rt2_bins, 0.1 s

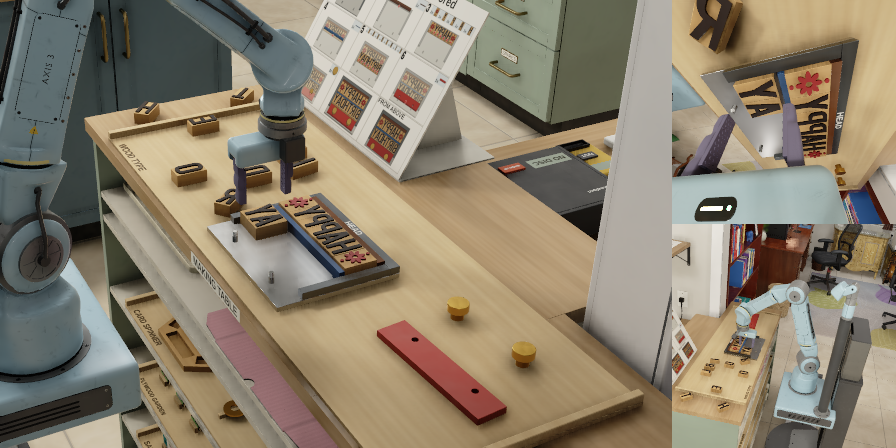R 442 -31 77, 1 1 -100, 100 0 1, 60. Camera -199 -1320 860, 43 75 -51, 88 -48 3

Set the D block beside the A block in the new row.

0 134 147 131 128 128 128 44
